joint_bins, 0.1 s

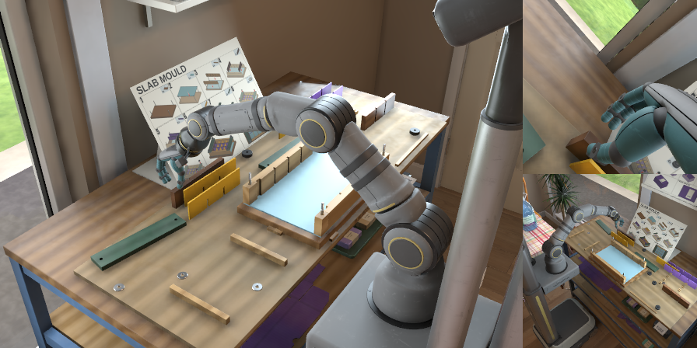R joints 0 43 -2 72 5 29 -5, 664 6 87, 0 0 -100, 100 1 0, 30, tips 13 18 105, 18 60 105, 3 61 105. Torso joints 541. Base. Camera -176 809 879, 48 -67 -56, -81 -58 -1

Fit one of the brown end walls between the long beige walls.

128 128 128 128 128 128 128 96 128 128 128 128 128 128 128 128 128 128 128 128 128
